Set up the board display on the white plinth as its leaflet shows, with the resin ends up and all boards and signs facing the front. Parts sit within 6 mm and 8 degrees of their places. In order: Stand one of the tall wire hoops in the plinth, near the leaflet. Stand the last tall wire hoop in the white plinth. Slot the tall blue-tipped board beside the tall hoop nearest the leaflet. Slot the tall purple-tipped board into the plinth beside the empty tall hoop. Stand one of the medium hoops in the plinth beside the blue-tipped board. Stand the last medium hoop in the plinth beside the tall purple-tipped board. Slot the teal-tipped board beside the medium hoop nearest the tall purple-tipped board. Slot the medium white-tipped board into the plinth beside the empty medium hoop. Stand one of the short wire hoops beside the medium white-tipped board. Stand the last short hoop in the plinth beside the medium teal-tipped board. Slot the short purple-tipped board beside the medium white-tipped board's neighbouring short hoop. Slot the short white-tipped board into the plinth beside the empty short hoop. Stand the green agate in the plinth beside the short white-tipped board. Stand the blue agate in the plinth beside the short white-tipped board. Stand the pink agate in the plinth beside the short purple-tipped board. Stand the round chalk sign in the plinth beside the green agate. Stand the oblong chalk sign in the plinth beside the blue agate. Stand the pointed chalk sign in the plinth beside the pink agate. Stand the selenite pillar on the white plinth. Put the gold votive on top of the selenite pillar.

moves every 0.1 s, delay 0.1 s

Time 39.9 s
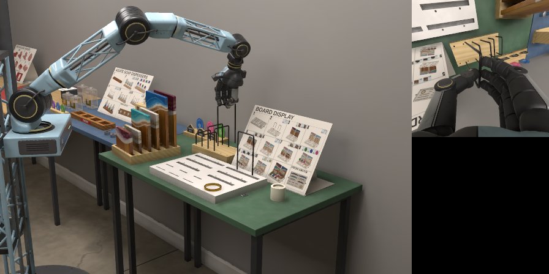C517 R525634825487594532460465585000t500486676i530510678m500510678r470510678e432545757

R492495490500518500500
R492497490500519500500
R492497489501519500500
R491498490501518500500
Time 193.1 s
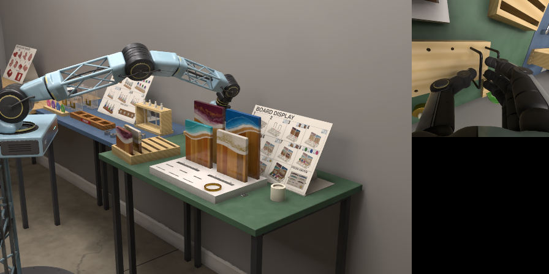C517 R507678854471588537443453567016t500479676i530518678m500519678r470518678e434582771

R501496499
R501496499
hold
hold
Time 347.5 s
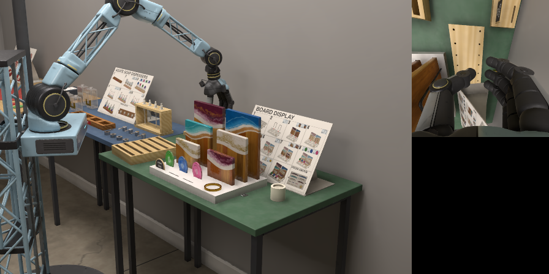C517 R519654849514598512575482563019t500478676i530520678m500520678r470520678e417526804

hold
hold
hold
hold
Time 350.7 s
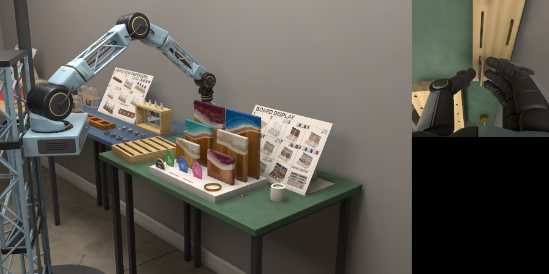C517 R509689892512599511575484564019t500478676i530520678m500520678r470520678e423553832

hold
hold
hold
Rt500513498m500490497
hold
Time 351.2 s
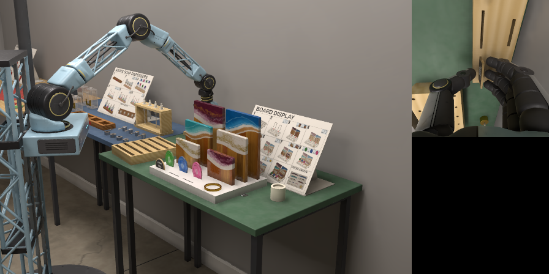C517 R509691892512599511575483564019t500478676i530520678m500520678r470520678e423554832

Rm500491498
Rm500492498
Rt500507498m500491498
Rt500510497m500490497
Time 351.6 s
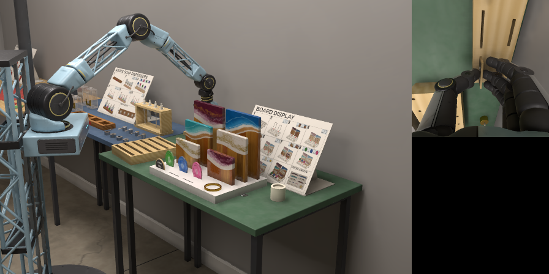C517 R509691892512599511575483564000t500488675i530520678m500512676r470520678e423554832

Rt500513496m500489496
Rt500514495m500488495
Rm500488495
Rt500513494m500488495
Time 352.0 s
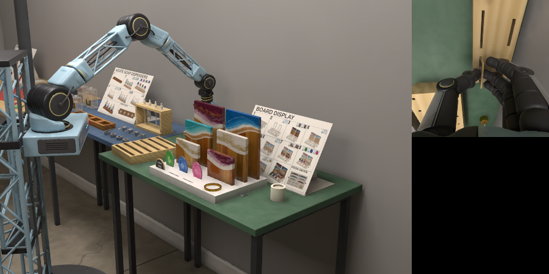C517 R509690892512599511575483564000t500491675i530520678m500512677r470520678e423554832

hold
hold
R500491500
R500482499
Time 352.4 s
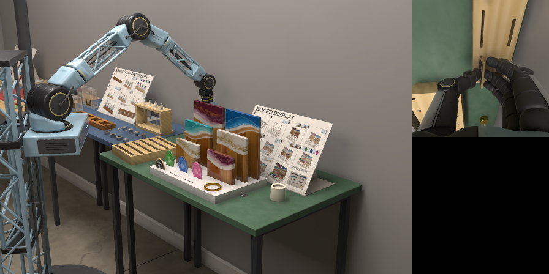C517 R509691892512599511575484564000t500492675i530520678m500513677r470520678e423554832

R497476495
R493477489
R487480480
R481482472
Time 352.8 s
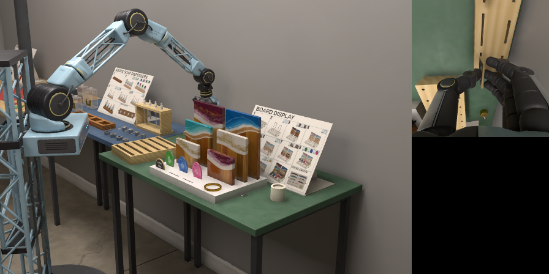C517 R508682890512599511575483564000t500492675i530520678m500514677r470520678e420548829

R476483463
R473483457
R471483454e478464475
R470483454e477465474
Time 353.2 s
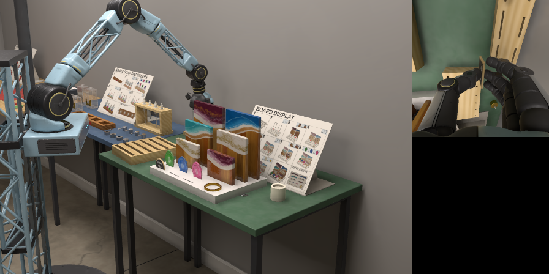C517 R498675875513598512575483564000t500492675i530520678m500514677r470520678e414533820

R469483455499500500500
R470483455
R470483454
R470483454500500501500
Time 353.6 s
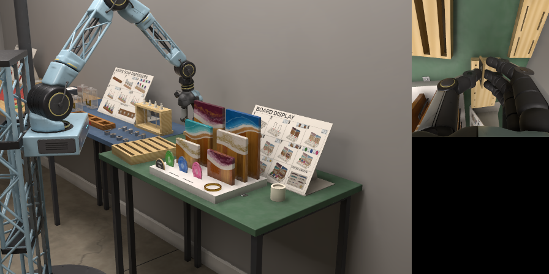C517 R486668856514598512575482564000t500492675i530520678m500514677r470520678e404519808

R471484454
R470484454
R471485454
R472485453
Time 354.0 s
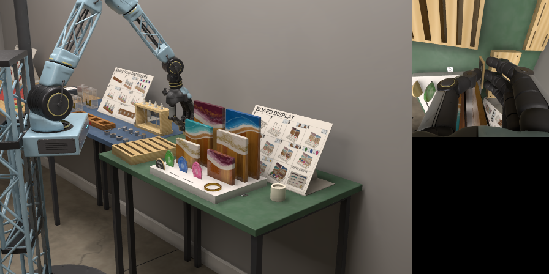C517 R473661837514598512575481564000t500492675i530520678m500514677r470520678e394508793

R474486451
R477487451499500500500
R481490450
R486494449
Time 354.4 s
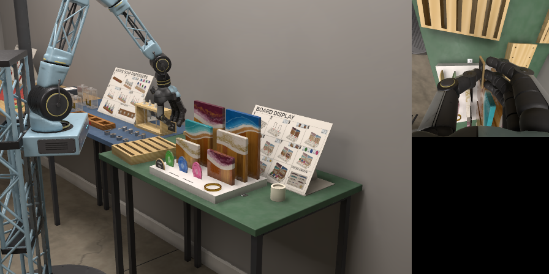C517 R462656817514598512575481564000t500492675i530520678m500514677r470520678e383500779

R494501450500501501500
R502507451
R508514452
R512519453e521505495
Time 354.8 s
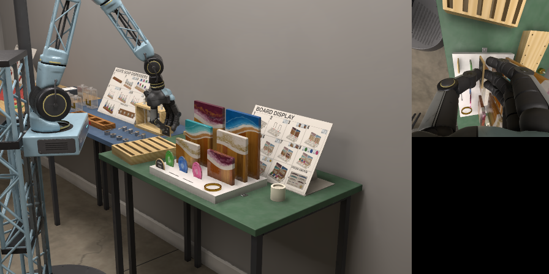C517 R458655796514598513575481563000t500492675i530520678m500514677r470520678e379497769

R513522455500500500500e527508498
R514524458
R513526460
R512527463
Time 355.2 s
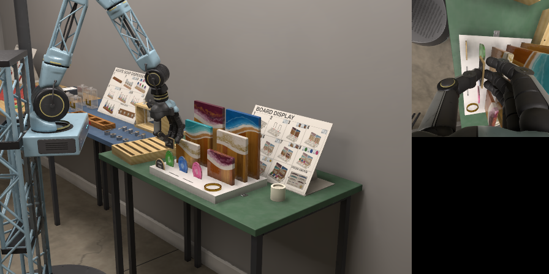C517 R463664777514598513575481563000t500492675i530520678m500514677r470520678e390500766

R509527469
R506525477
R504522485
R502516492
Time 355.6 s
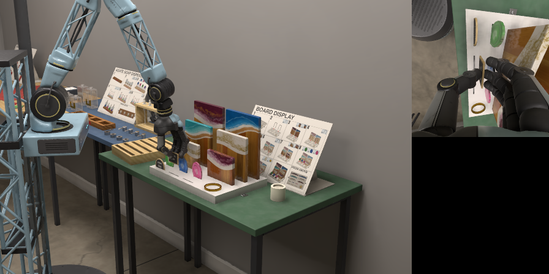C517 R468676763514598512575481563000t500492675i530520678m500514677r470520678e405505759

R501510496
R500505499
R500503500
hold
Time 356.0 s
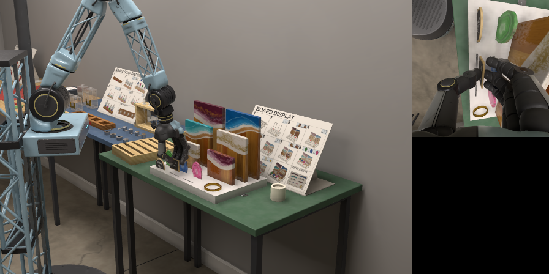C517 R468681761514598512575481563000t500492675i530520678m500514677r470520678e410508756

hold
hold
R500502500500500499500
R499506499501500499500
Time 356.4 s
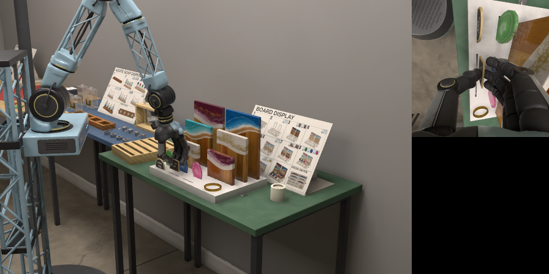C517 R468681761514598512575481563000t500492675i530520678m500514677r470520678e410508756

R498508498501500499500
R498508498
R499506499
R500504500
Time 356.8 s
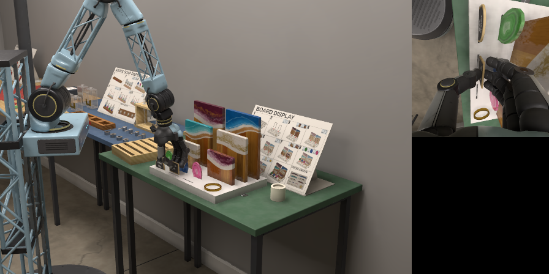C517 R468684760515598513575480563000t500492675i530520678m500514677r470520678e413510752

R500503499
R499502499
R498501499
R497501498
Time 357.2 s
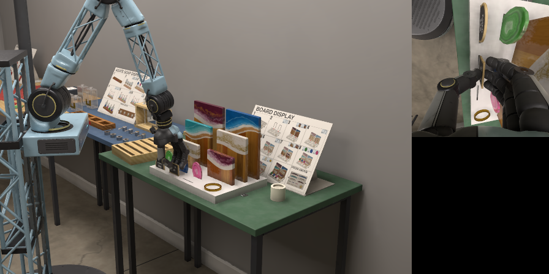C517 R468685760516598513575480563000t500492675i530520678m500514677r470520678e414510751

R497501498
R497500498
R498500498
hold
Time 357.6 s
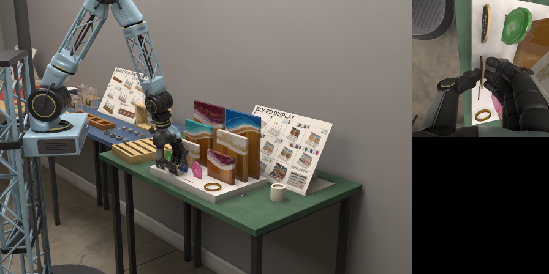C517 R466685760516598513575480563000t500492675i530520678m500514677r470520678e413510749

R499501499
hold
hold
hold
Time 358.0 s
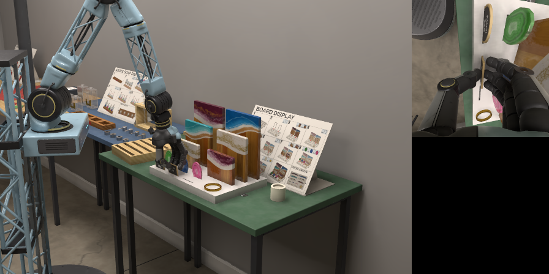C517 R466686759516598513575480563000t500492675i530520678m500514677r470520678e414510749

R500500500
R501501501
R502502501
R503503502
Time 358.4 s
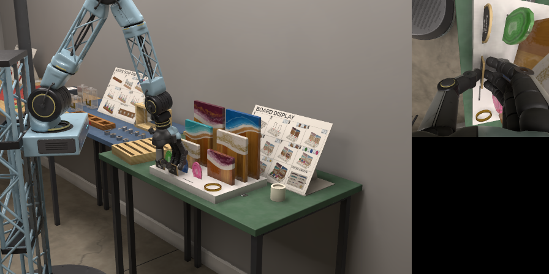C517 R466686759516598513575480563000t500492675i530520678m500514677r470520678e414510749

R503503502
R501503501
R500504500
R500505500
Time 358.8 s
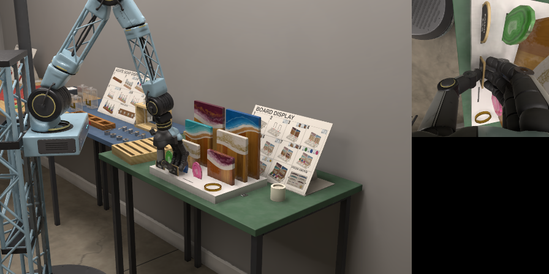C517 R467687760515598513575480563000t500493675i530520678m500514677r470520678e416511749

R500505500
R500503500
R500499500
hold
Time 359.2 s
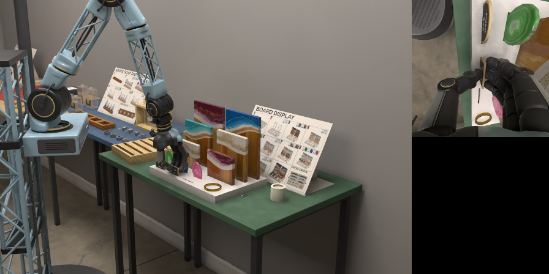C517 R467688760516598513575480563000t500493674i530520678m500515678r470520678e417512748

R500500500
hold
hold
hold
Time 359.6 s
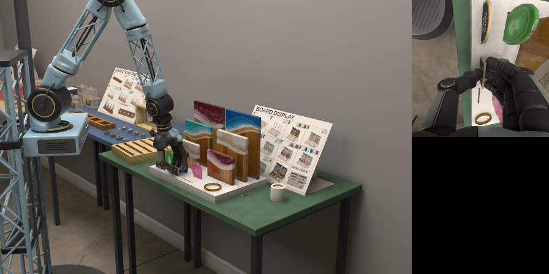C517 R467688760515598513575480563000t500493674i530520678m500515678r470520678e417512748

R500499500t500499500m500491497
Rt500499500m500498500
R500499500i500501500m500501500r500501500
hold
Rt500500499i500502500m500501499r500502500
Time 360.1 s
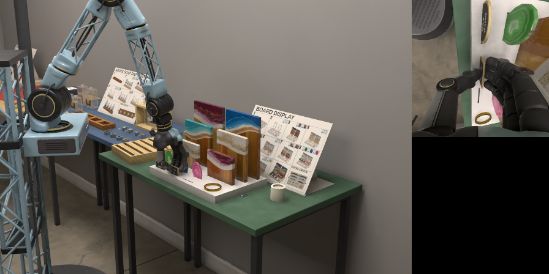C517 R467688760516598513575480563001t500491675i530520678m500515678r470520678e417512748

Ri500502500m500501500r500502500
Rt500496500i500505500m500504500r500505500
Rt500490501i500504500m500506500
Rt500488501i500502500m500504500r500502500
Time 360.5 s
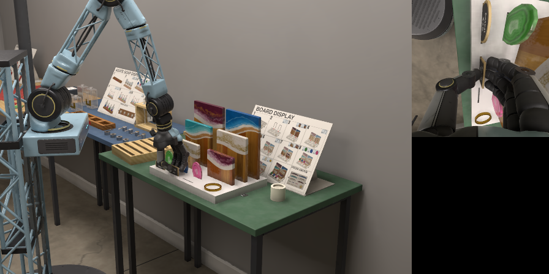C517 R467688760516598513575480563004t500490674i530523678m500518678r470523678e416512748

R500496500t500491501i500499500m500501500r500499500
R499488499i500498500m500498500r500498500
R498480500i500497500r500498500
R498473502i500497500m500499500r500497500
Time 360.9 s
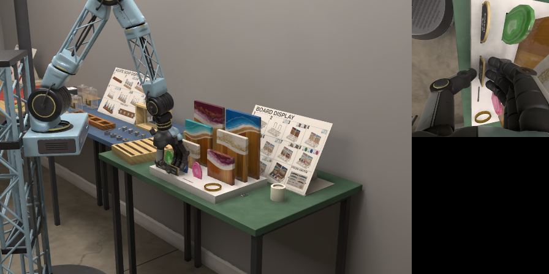C517 R467686760515598513575480563018t500479675i530524678m500521678r470524678e414511749

R498470509i500497500r500497500
R498469519i500497500r500497500e467484519
R497470530e467486517
R495471539i500499500e469487515
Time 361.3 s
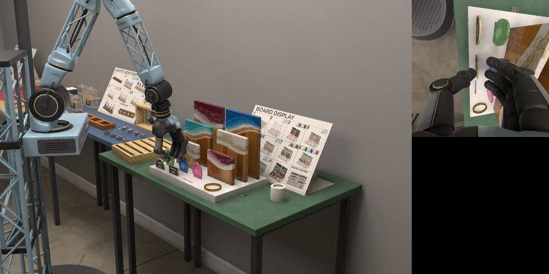C517 R466674764516598513575479563018t500479676i530521678m500520678r470521678e402504756

R493473546e472489511
R491477549e476492508
R491482551e481495510
R490487553500500501500e485497515
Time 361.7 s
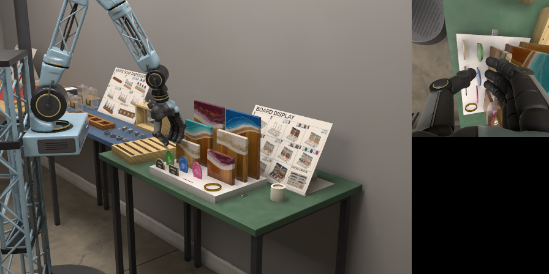C517 R464663782516598513575480563018t500479676i530520678m500520678r470520678e389499762

R490491554e491499519
R492495554e497501521
R496499554500500500500e504504523
R500503555
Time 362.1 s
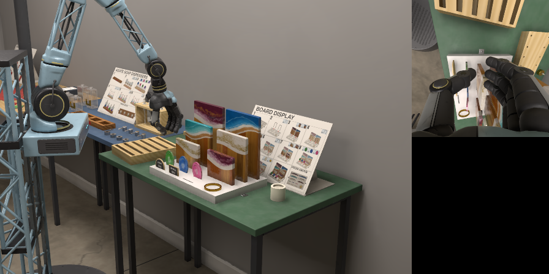C517 R460658805515598512575481563018t500479676i530520678m500520678r470520678e385498769

R505506556500500501500
R508508555
R510509554
R511509553
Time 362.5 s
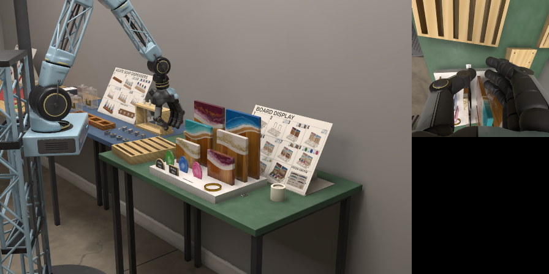C517 R461660828514598511576482563018t500479676i530520678m500520678r470520678e390502782

R512509553
R512509553500500500500
R511509554
R511509554
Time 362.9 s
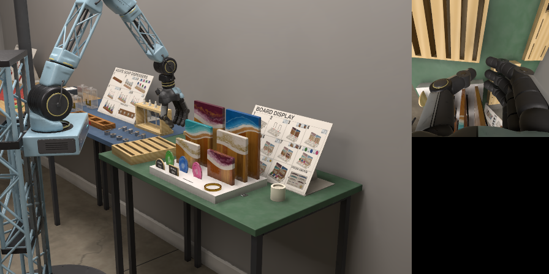C517 R466664850513599511576483563018t500479676i530520678m500520678r470520678e397509796

R511509553
R512509553
R512509554
R511509554500500500500
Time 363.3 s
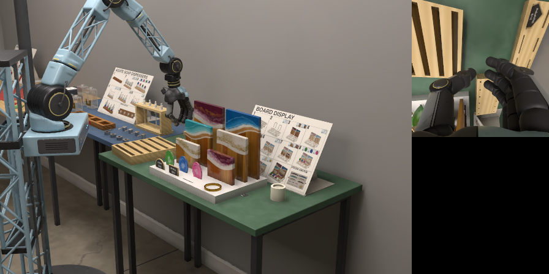C517 R471668873513599511576483563018t500479676i530520678m500520678r470520678e402519810

R512509553
R512509553
R512509553
R511509552
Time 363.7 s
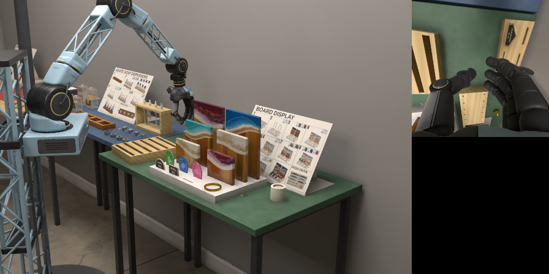C517 R476672896512599510576484563018t500479676i530520678m500520678r470520678e406531824

R510509548
R509509541
R508509533
R506509525
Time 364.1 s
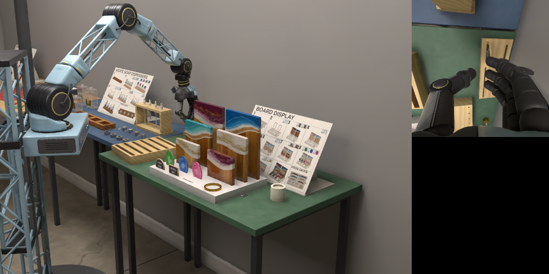C517 R480676916512599510576484563018t500479676i530520678m500520678r470520678e409544836

R504508516
R502506507
R501503502
R500502500
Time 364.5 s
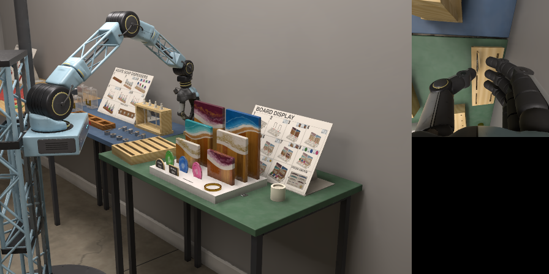C517 R482679924513599510576484563018t500479676i530520678m500520678r470520678e411551840

hold
hold
hold
R499507499500499500500
R497515499500498500500
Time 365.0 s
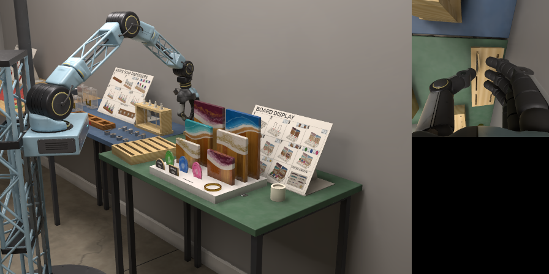C517 R482680924513599511576483563018t500479676i530520678m500520678r470520678e411551841

R497519499
R499515500
R500510500
R500507500
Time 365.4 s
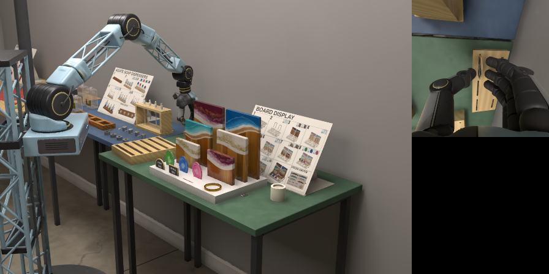C517 R481686924513599511575483564018t500479676i530520678m500520678r470520678e412554842

R500504499
hold
hold
hold
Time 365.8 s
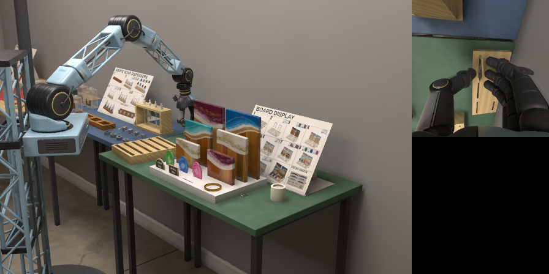C517 R481688924513599511575483564018t500479676i530520678m500520678r470520678e412555842

Rt500511499m500493500
Rt500513498m500490497
Rm500490497
Rm500490496
Rt500506499m500490497
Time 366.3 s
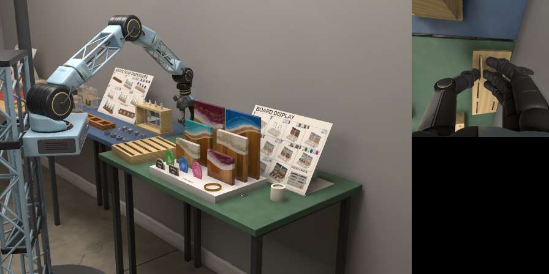C517 R481688924513599511575483564001t500488674i530520678m500513676r470520678e412555842

Rt500508498m500490496
Rt500510497m500489495
Rt500511496m500488495
Rt500511495m500488495
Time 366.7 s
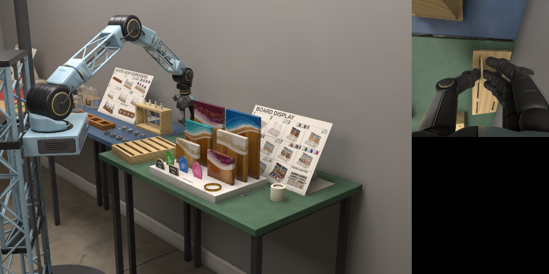C517 R481688924513599511575483564000t500490675i530520678m500512677r470520678e412555842

Rt500511495m500488495
hold
hold
R500490500
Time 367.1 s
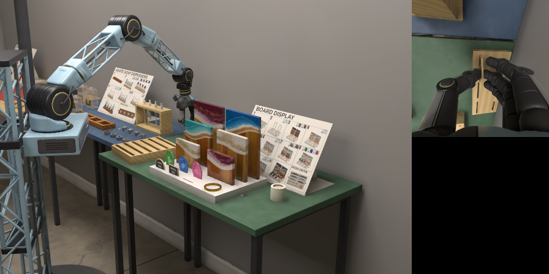C517 R481688924513599511575483564000t500491675i530520678m500513677r470520678e412555842

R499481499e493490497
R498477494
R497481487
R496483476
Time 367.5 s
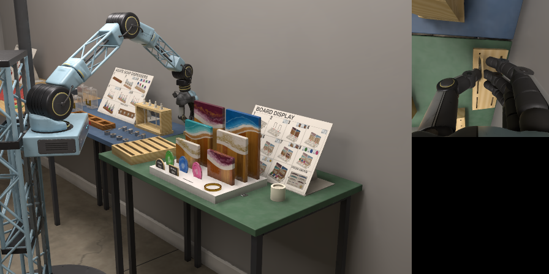C517 R481682923513599511575483564000t500491675i530520678m500513677r470520678e410551841

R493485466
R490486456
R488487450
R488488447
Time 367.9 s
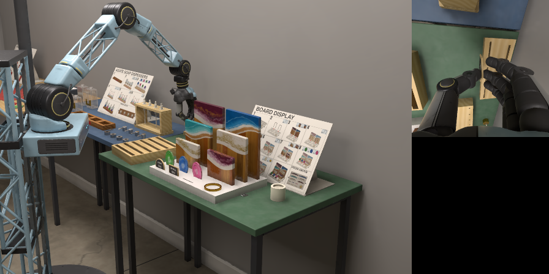C517 R478676910513598511575483564000t500492675i530520678m500513677r470520678e408540832

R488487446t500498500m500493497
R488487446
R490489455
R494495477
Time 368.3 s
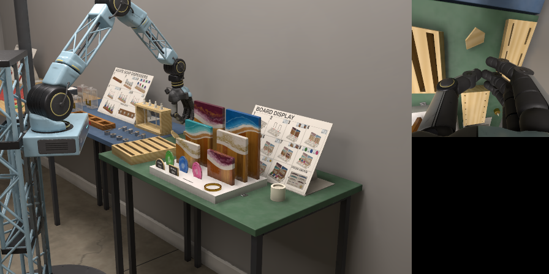C517 R473671888514598512575482564000t500491674i530520678m500511676r470520678e404525818

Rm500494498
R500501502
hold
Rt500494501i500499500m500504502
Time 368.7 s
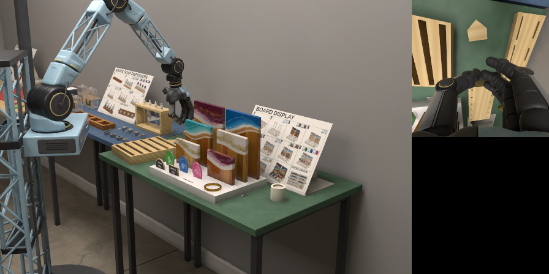C517 R471670882513599511575483564000t500490674i530520678m500510676r470520678e403522815

R498502503500501500500i500496500r500496500
R494505507500504500500t500495501i500495500
R492506509500508500500i500495500r500495500
R493506510500512501500t500501500i500500499m500500499r500501500
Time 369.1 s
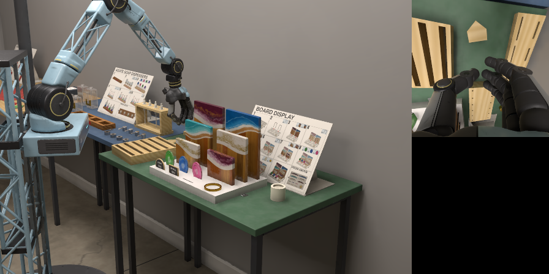C517 R470671883513599511576483563005t500485675i530517678m500513678r470517678e402523816

R493506510500515501500t500499500i500499500m500501500r500498500
R493507509500517501500i500499500r500498500
R492507509500519501500
R493506509500519501500
